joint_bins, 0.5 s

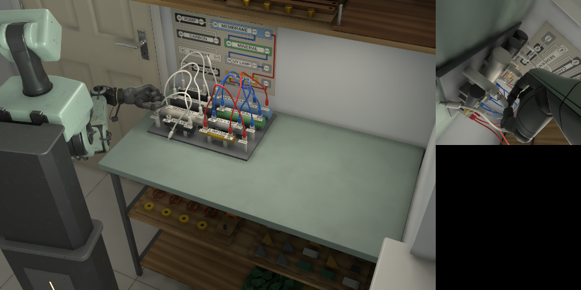R joints -21 44 45 -87 -98 -1, 701 -31 129, -42 -91 -1, 91 -42 -5, 0, tips 23 47 130, 26 64 130, 8 54 75, -13 51 67. Torso joints 576. Base. Camera -783 -624 1249, 74 18 -65, 21 -98 -4

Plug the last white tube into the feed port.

128 128 127 128 129 130 0 128 128 128 128 128 128 128 128 128 128 128 128 128 128 128 128
